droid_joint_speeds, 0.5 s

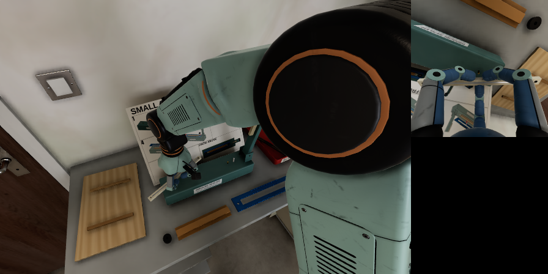R joints -23 14 112 -5 46 -63, 398 172 105, 3 1 -100, 2 100 1, 17, tips 0 -17 131, 14 7 131, -15 9 132. Torso joints 281. Base. Camera 50 186 635, 67 -21 -71, -30 -96 0

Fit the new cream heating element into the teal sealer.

[0.36, -0.03, 0.06, 0.05, -0.08, 0.26, 0.98, 0.000, 0.000, 0.000, 0.000, 0.003, 0.001, 0.000, 0.000, 0.000, 0.000, 0.000, 0.000, 0.000]
